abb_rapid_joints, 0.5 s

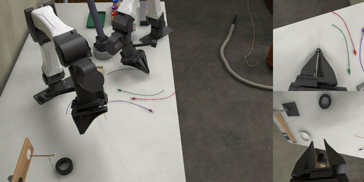R joints -7 15 72 71 93 -63, 454 -395 1000, 37 -9 -93, -76 55 -35, 34. L joints 73 13 120 46 118 -89, 262 47 836, 46 12 -88, 30 -95 2, 6. Camera 974 -610 1701, -54 45 -72, 66 76 -2
T_ROB_R: MoveAbsJ [-6.9,15.2,71.9,70.9,92.8,-62.9], vmax, fine, tool0;
T_ROB_R: g_MoveTo 33.6;
T_ROB_L: MoveAbsJ [73.2,12.7,120.4,45.9,118.5,-89.1], vmax, fine, tool0;
T_ROB_L: g_MoveTo 6.4;

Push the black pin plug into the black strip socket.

T_ROB_L: MoveAbsJ [66.2,14.8,102.7,57.7,99.8,-91.1], vmax, fine, tool0;
T_ROB_L: g_MoveTo 0.0;
